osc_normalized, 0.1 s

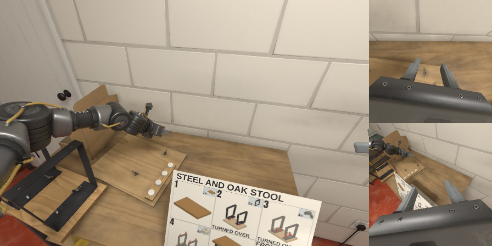R 481 -319 471, 58 58 -57, 71 -70 0, 70. L 767 244 185, 69 -25 -68, -34 -94 0, 52. Base. Camera 135 15 728, 78 14 -60, 18 -98 0

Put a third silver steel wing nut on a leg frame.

[0.000, 0.000, 0.000, 0.000, 0.000, 0.000, -0.27, 0.002, -0.001, -0.145, 0.000, 0.000, 0.000, 0.06, 0.000, 0.000, 0.000]
